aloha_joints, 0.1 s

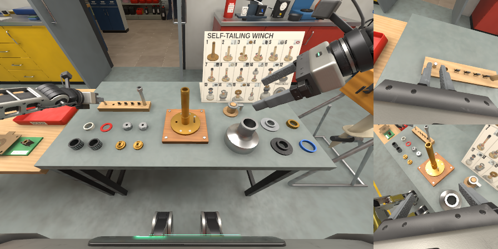R joints 116 80 -99 128 -68 61 -11, 383 -195 282, 33 55 -77, 86 -51 0, 110. L joints 87 65 -113 80 -118 20 40, 605 437 78, 74 -1 -67, -1 -100 0, 20. Torso joints 381. Base. Head 0 50. Camera 117 0 470, 64 0 -77, 0 -100 0
[1.527, 1.131, -1.979, 1.394, -2.060, 0.352, 0.690, 0.18, 2.028, 1.389, -1.722, 2.234, -1.193, 1.069, -0.199, 1.00, 0.381, 0.000, 0.000, 0.000, 0.001, 0.873]

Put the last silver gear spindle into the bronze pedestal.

[1.488, 1.065, -1.980, 1.301, -2.020, 0.313, 0.666, 0.18, 2.029, 1.389, -1.721, 2.233, -1.191, 1.071, -0.198, 1.00, 0.381, 0.000, 0.000, 0.000, 0.000, 0.873]
